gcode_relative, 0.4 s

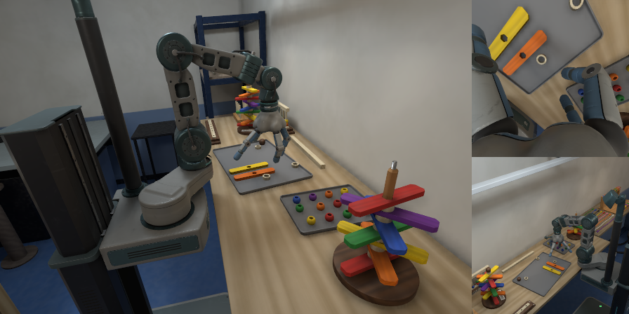R 423 141 126, 0 -1 -100, 18 -98 1, 148, tips 0 -126 136, 41 0 158, 0 41 157, -126 0 136. Base. Camera 177 -643 498, 14 90 -42, 98 -19 -8

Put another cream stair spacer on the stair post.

G91 G1 X-17.5 Y48.0 Z-51.8 A0.0 B0.2 C-10.9 S149.0
